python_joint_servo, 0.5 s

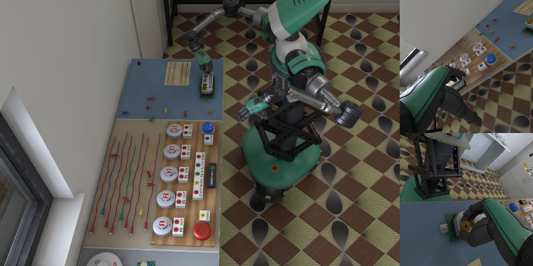R joints 100 54 -95 91 127 -86 -89, 456 -191 68, 0 -2 -100, -56 83 -2, 18, tips 15 31 124, 23 63 125, 6 65 126, -10 40 60, -21 40 55. L joints 99 110 -60 129 105 -77 7, 358 375 245, 0 0 -100, -97 26 0, 96, tips 15 12 123, 21 -106 124, 4 -106 125, -13 -107 122, -28 -104 102. Torso joints 222. Base. Camera 789 1503 1563, -10 -63 -77, -98 20 -4
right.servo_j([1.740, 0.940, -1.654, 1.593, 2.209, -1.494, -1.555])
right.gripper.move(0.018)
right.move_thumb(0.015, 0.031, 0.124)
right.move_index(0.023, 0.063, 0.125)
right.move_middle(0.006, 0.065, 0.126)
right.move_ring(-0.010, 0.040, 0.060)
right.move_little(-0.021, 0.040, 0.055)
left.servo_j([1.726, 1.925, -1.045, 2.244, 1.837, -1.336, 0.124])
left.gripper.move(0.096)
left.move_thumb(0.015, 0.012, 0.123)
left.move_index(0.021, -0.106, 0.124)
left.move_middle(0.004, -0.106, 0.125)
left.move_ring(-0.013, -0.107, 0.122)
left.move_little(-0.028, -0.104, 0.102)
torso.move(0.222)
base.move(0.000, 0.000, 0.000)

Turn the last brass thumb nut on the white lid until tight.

right.servo_j([1.793, 1.252, -1.710, 1.977, 1.928, -0.964, -0.655])
right.gripper.move(0.003)
right.move_thumb(0.016, 0.046, 0.119)
right.move_index(0.022, 0.057, 0.123)
right.move_middle(0.005, 0.054, 0.121)
right.move_ring(-0.010, 0.041, 0.058)
right.move_little(-0.021, 0.041, 0.052)
left.servo_j([1.727, 1.922, -1.041, 2.244, 1.836, -1.340, 0.127])
